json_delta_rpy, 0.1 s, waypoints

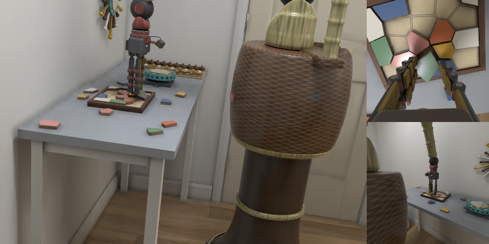R 525 -144 64, -1 0 -100, -41 -91 0, 44. Base. Camera 601 1467 457, -15 -94 -30, -99 13 10

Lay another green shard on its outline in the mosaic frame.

{"arm": {"position": {"x": 4.7, "y": -4.3, "z": -6.4}, "rotation": {"roll": -0.3, "pitch": -0.4, "yaw": 0.0}, "grip": 0.31}, "base": {"forward": 0.6, "left": -0.6, "turn_left": 0.0}}
